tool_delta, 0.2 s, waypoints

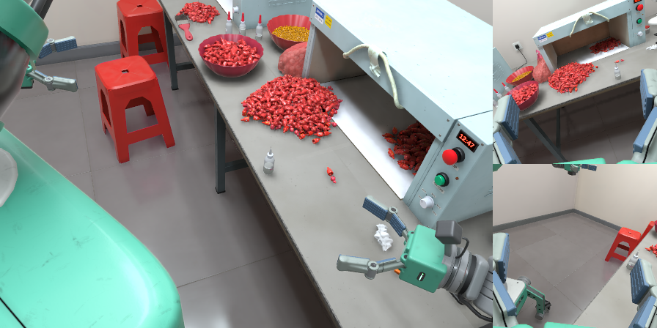R 185 481 342, -87 7 49, 49 8 87, 116. L -319 415 677, 96 7 28, 27 12 -96, 116. Camera 699, 3 71 70, 100 -5 0

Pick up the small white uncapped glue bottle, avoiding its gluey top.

R500500500 L500500500
